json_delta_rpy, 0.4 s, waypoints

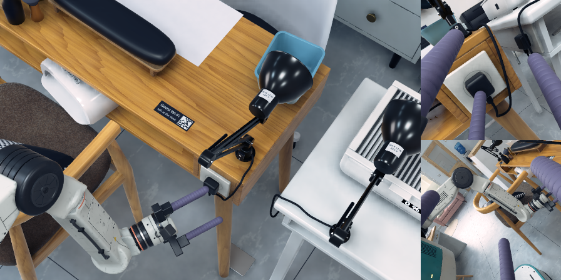R 444 -269 1076, 38 92 -7, 92 -38 2, 116. L 721 29 712, 88 -45 13, -39 -87 -30, 84. Camera 213 -255 2139, 40 23 -89, 58 -81 5

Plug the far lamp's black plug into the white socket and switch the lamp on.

{"right": {"position": {"x": 0.1, "y": -0.2, "z": -0.1}, "rotation": {"roll": -0.1, "pitch": 0.0, "yaw": 0.0}}, "left": {"position": {"x": 23.1, "y": -24.7, "z": 36.7}, "rotation": {"roll": -9.2, "pitch": 23.5, "yaw": 1.5}, "grip": 0.70}}
